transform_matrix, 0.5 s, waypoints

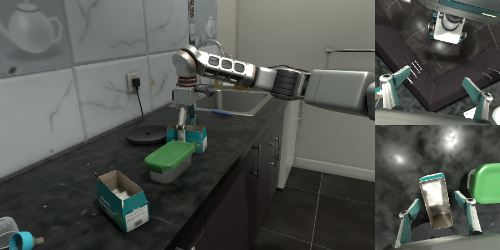R 514 -760 56, 4 -2 -100, 57 82 0, 100. L 386 -66 327, -1 0 -100, 0 100 0, 144. Camera 748 110 405, -25 -91 -33, -96 28 -4
right matrix: -0.818 0.574 0.037 0.514 0.574 0.819 -0.024 -0.760 -0.044 0.002 -0.999 0.056; gripper: 0.100
left matrix: -1.000 -0.002 -0.005 0.386 -0.002 1.000 -0.002 -0.066 0.005 -0.002 -1.000 0.327; gripper: 0.144

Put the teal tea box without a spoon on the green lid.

right matrix: -0.813 0.581 0.042 0.517 0.580 0.814 -0.032 -0.761 -0.052 -0.001 -0.999 0.039
left matrix: -1.000 -0.002 -0.001 0.396 -0.002 1.000 -0.002 -0.065 0.001 -0.002 -1.000 0.321
